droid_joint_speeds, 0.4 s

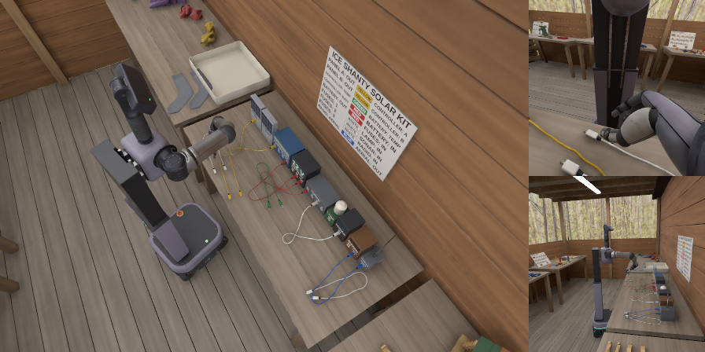R joints 88 5 52 76 138 93 96, 318 -34 886, -30 -62 -72, -91 43 1, 15, tips 12 20 105, 12 58 106, 5 36 63, -8 34 55. Torso joints 833. Base. Camera -199 -928 2340, 38 35 -86, 70 -72 1

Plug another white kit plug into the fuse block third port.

[0.00, -0.01, 0.00, -0.01, 0.00, 0.01, 0.00, 0.81, 0.000, 0.000, 0.000, 0.000, 0.000, 0.000, 0.000, 0.000, 0.000, 0.000, 0.000, 0.000, 0.000, -0.020, -0.077, 0.000]
